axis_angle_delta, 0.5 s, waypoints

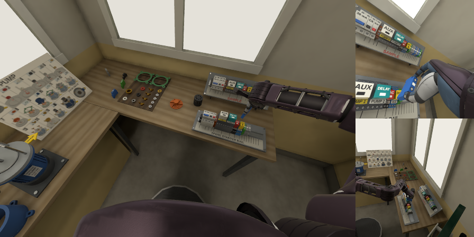R 520 -299 193, 0 0 -100, 73 -68 0, 25, tips 13 13 104, 13 64 106, 6 37 53, -9 35 47, -18 35 43. Base. Camera 121 3 666, 56 5 -83, 8 -100 0

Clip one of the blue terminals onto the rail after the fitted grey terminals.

position: -0.9 -3.0 -2.8; rotation: 0.04 -0.04 1.00 7.8; gripper: 1.0; thumb: -0.1 1.6 -0.3; index: 0.2 -1.7 -0.4; middle: 0.0 0.0 0.0; ring: 0.0 0.1 -0.1; little: 0.0 0.0 0.0
base: 0.0 0.0 0.0
